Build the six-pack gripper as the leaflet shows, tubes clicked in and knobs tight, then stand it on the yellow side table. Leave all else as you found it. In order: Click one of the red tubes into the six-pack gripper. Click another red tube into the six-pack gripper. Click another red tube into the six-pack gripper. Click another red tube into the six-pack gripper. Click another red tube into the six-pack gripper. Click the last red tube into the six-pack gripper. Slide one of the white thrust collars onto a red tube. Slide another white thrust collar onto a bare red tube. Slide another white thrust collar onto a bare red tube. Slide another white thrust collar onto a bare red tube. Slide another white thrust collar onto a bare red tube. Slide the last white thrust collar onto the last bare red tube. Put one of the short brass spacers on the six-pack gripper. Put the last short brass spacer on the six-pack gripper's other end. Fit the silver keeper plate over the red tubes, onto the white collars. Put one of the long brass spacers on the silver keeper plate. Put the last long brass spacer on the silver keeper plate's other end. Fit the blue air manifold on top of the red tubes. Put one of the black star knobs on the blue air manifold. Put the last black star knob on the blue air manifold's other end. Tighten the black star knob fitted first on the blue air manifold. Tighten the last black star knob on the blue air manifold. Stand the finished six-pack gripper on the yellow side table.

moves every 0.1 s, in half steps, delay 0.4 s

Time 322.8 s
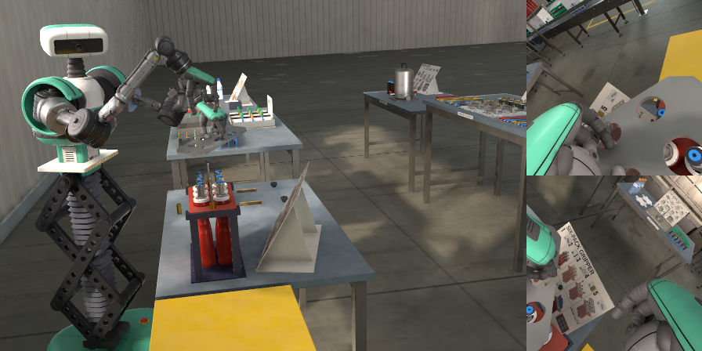C517 R450563646500600500591500541033t515514624i515580625m507543574r490540567l479539560e366569630 L449597682499600501418499557011t517471608i517436609m506455562r490457556l478458551e401579769

R468574488525530498500
R466570487525530498500
R463564486525530498500
R454552484527530499500
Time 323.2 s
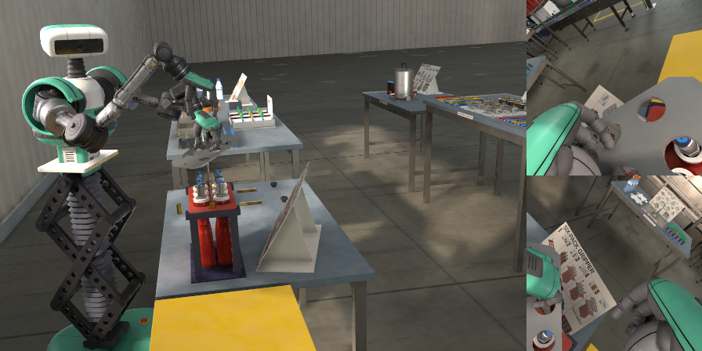C517 R448570645501600508595497532033t515514624i515580625m507543574r490540567l479539560e359577626 L447602676499600500415499553011t517471608i517436609m506455562r490457556l478458551e401576767

R445538482527528499500
R435524478525528498500
R429516477524528500500
R435518480526528501500e416532502
